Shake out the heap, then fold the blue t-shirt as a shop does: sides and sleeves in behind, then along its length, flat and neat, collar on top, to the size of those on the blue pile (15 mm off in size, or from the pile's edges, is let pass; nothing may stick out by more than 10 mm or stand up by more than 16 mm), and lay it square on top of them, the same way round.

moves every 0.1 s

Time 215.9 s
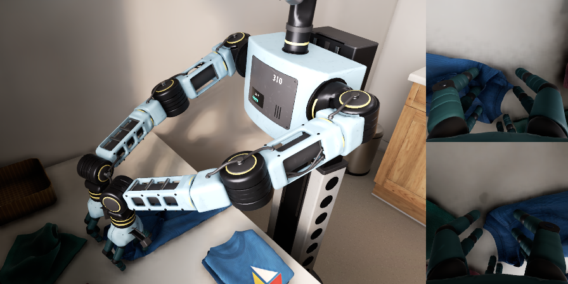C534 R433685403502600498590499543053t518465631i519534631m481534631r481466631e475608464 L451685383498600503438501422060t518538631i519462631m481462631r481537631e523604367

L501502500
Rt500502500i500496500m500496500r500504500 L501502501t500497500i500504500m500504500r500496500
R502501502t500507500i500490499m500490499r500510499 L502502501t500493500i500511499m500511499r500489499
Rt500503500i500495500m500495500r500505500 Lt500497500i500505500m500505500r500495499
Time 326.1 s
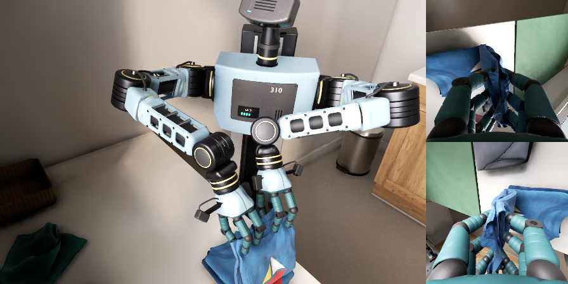C534 R527643359536586464446550568003t519491629i519510630m481509630r481492629e455589435 L546643373517585451542448425004t518510630i519490631m481491630r481509630e611582409

R515484483503500503500 L515485482504500503500i500515493
R512489486 L512489485
R509493489 L509493489
R507496492 L507496492
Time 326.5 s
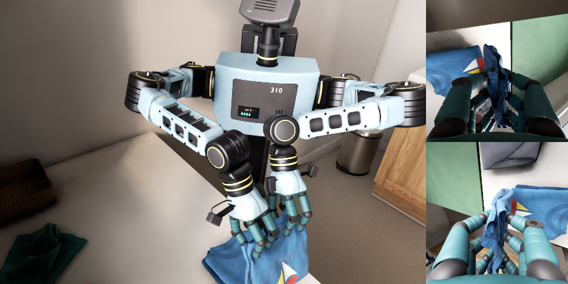C534 R531639353534588467445547569003t519491629i519510630m481509630r481492629e463588430 L550639367515588454543453423004t518510630i519490631m481491630r481509630e616582410

R504498495 L505498495
R503500497 L503500497
hold
hold
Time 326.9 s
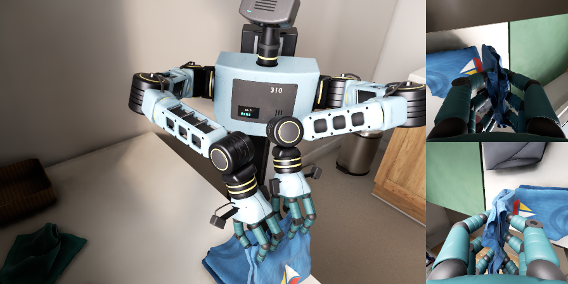C534 R533639352534588467445547569003t519491629i519510630m481509630r481492629e465589429 L552639365515587454543452423004t518510630i519490631m481491630r481509630e617582410

hold
hold
hold
hold
